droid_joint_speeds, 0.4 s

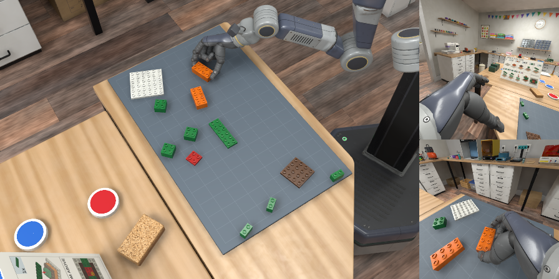R joints 68 3 -18 111 -2 -63 56, 380 -533 29, 61 -2 -79, -5 -100 0, 38, tips 15 10 124, 15 82 125, 6 44 71, -10 40 63, -21 40 56. L joints -74 65 69 144 -24 -91 -8, 427 105 286, 51 -57 -64, -85 -42 -30, 96, tips 15 12 123, 21 -106 124, 4 -106 125, -13 -107 122, -28 -104 102. Torso joints 587. Base. Camera 1055 90 1125, -39 -35 -85, -63 78 -4

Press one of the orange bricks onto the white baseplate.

[-0.19, 0.32, -0.08, -0.18, -0.36, -0.19, 0.57, 0.76, 0.000, 0.003, -0.001, 0.001, -0.003, -0.001, 0.000, 0.000, -0.007, 0.000, 0.000, -0.007, -0.001, 0.003, -0.005, 0.00, 0.00, 0.00, 0.00, 0.00, 0.00, 0.00, 0.00, 0.000, 0.000, 0.000, 0.000, 0.000, 0.000, 0.000, 0.000, 0.000, 0.000, 0.000, 0.000, 0.000, 0.000, 0.000, 0.000, 0.000, 0.000, 0.000]
